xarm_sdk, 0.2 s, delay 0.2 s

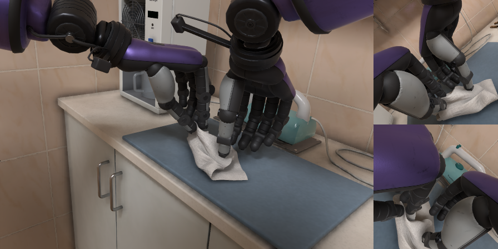R 841 -327 905, 1 12 -99, 90 -43 -4, 48, tips 26 45 218, 37 119 219, 7 119 219, -22 120 213, -49 124 191. L 861 -239 943, 21 -35 -91, -47 78 -41, 0, tips 27 -68 218, 38 -92 221, 7 -92 220, -22 -89 213, -48 -92 192. Camera 169 -256 1204, 93 5 -37, 8 -99 7
right.set_servo_cartesian([841.5, -327.4, 905.3, -177.4, -6.7, 64.5])
right.set_gripper_position(243)
right.move_thumb(26.4, 44.9, 217.6)
right.move_index(36.8, 118.9, 219.4)
right.move_middle(7.1, 119.5, 219.1)
right.move_ring(-21.7, 120.2, 212.6)
right.move_little(-48.5, 123.6, 191.2)
left.set_servo_cartesian([860.9, -238.5, 943.0, -155.8, 0.0, -149.2])
left.set_gripper_position(0)
left.move_thumb(27.2, -67.7, 218.4)
left.move_index(37.8, -92.2, 221.0)
left.move_middle(6.9, -92.3, 219.6)
left.move_ring(-21.8, -88.5, 213.2)
left.move_little(-48.5, -91.5, 191.5)

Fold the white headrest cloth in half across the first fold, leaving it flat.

right.set_servo_cartesian([841.5, -327.2, 890.5, -178.0, -7.1, 64.4])
right.set_gripper_position(244)
right.move_thumb(26.4, 44.7, 217.6)
right.move_little(-48.5, 123.8, 191.2)
left.set_servo_cartesian([861.3, -238.1, 942.6, -155.8, -0.1, -148.9])
left.move_thumb(28.6, -95.5, 208.5)
left.move_index(35.5, -73.7, 214.0)
left.move_middle(7.8, -85.9, 216.3)
